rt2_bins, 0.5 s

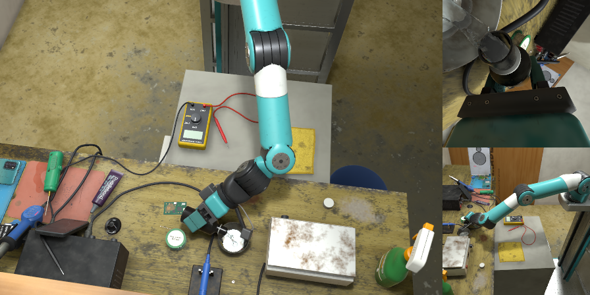R 891 -152 800, 45 -69 -56, 64 -18 75, 44. Camera 1203 -37 1814, -46 -7 -89, -12 99 -1

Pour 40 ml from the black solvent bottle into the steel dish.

0 128 128 129 121 131 128 147
